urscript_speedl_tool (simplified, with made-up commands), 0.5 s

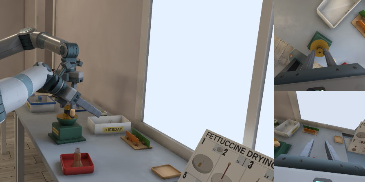R -144 308 1147, 68 57 46, 56 0 -83, 50. L -301 354 1392, 0 100 0, 96 0 -26, 40. Base. Camera 514, 1 18 98, 100 -7 0

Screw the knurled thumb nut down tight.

right: speedl(in_tool([0.000, 0.000, 0.000, 0.00, 0.00, 0.00]), a=5)
right: rq_move(155)
left: speedl(in_tool([0.000, 0.000, 0.000, 0.00, 0.00, -1.07]), a=5)
left: rq_move(175)
set_base([0.000, 0.000, 0.000])
